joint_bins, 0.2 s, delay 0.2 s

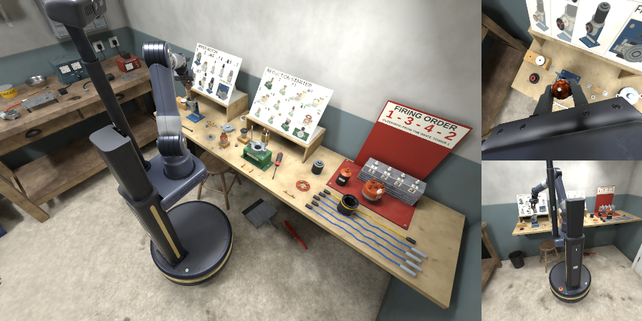R joints -42 25 85 -3 40 5, 472 360 1096, 39 31 -87, 62 -78 0, 34. Torso joints 536. Base. Camera -321 -719 1771, 53 44 -73, 63 -77 0

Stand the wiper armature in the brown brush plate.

128 131 130 126 123 132 1 128 128 128 128
